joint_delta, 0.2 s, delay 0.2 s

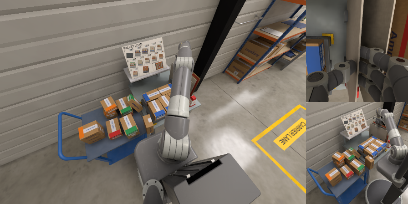R joints 35 66 -7 43 -21 74 30, 676 -506 294, 6 -18 -98, 5 -98 18, 0, tips 0 -12 175, 30 9 177, 0 8 178, -30 8 178. Torso joints 844. Base. Camera 5 127 1002, 51 -24 -82, -42 -91 0

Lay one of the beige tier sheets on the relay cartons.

R500487498503497512493501t500520490i500490496m500488495r500489495 B500500500
